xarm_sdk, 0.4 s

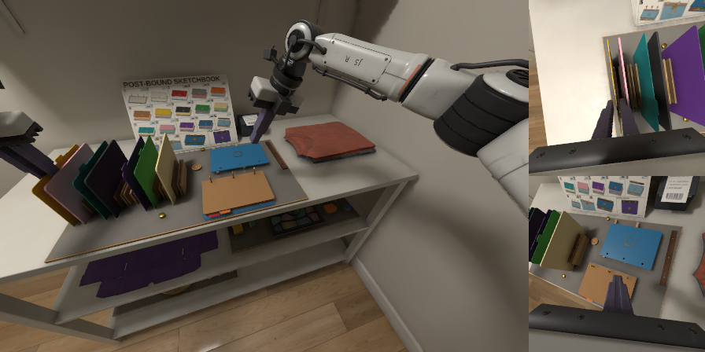R 625 -11 177, 20 40 -89, 37 -87 -31, 0. L 536 515 140, 20 4 -98, 22 -97 0, 16. Base. Camera 154 -6 438, 75 -5 -66, -7 -100 0
right.set_servo_cartesian([625.5, -11.2, 176.8, -161.0, -19.0, 16.8])
right.set_gripper_position(0)
left.set_servo_cartesian([535.8, 515.1, 140.5, 179.8, -11.7, 13.0])
left.set_gripper_position(107)
base.move(0.0, 0.0, 0.0)

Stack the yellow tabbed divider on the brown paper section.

right.set_servo_cartesian([625.5, -11.3, 176.8, -161.0, -19.0, 16.8])
right.set_gripper_position(1)
left.set_servo_cartesian([535.9, 515.4, 139.4, 179.8, -11.8, 13.0])
left.set_gripper_position(1)
base.move(-0.3, 0.1, 0.0)
